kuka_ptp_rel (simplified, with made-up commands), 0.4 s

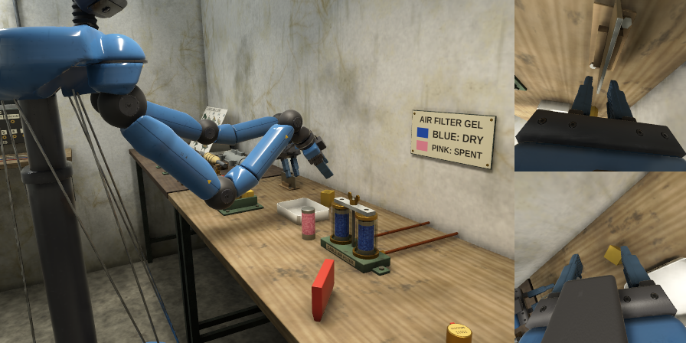R joints -9 36 95 0 -91 36, 724 -118 137, 64 9 -77, -32 -87 -37, 66. L joints 1 61 37 26 -98 -88, 733 134 62, 0 -44 -90, 100 0 0, 27. Torso joints 586. Base. Camera -24 -1248 451, 39 89 -23, 91 -41 -5

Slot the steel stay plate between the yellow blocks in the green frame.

L: PTP_REL {A1 0.00, A2 0.11, A3 -0.19, A4 0.00, A5 0.07, A6 -0.04}
L: GRIP(0.0)
